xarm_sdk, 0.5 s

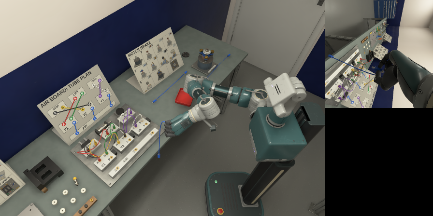R 527 -7 1163, 65 -42 -63, 55 84 0, 2, tips 18 34 106, 18 57 108, 7 45 63, -10 43 56, -22 42 51. Base. Camera 551 611 2100, 0 -62 -79, -100 0 0
arm.set_servo_cartesian([526.6, -6.6, 1163.2, 179.6, 50.8, 146.5])
arm.set_gripper_position(14)
arm.move_thumb(17.7, 34.3, 106.1)
arm.move_index(18.5, 56.7, 107.8)
arm.move_middle(6.7, 45.1, 62.7)
arm.move_ring(-10.0, 42.7, 55.7)
arm.move_little(-21.9, 42.1, 51.0)
base.move(0.0, 0.0, 0.0)

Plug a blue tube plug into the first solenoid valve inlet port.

arm.set_servo_cartesian([526.8, -5.7, 1163.3, 179.6, 50.8, 146.5])
arm.set_gripper_position(3)
arm.move_thumb(17.9, 39.8, 103.7)
arm.move_index(19.7, 49.8, 103.8)
arm.move_middle(6.8, 45.1, 62.7)
arm.move_ring(-10.2, 42.6, 55.7)
arm.move_little(-21.5, 42.1, 51.0)
base.move(56.7, 104.8, 5.2)
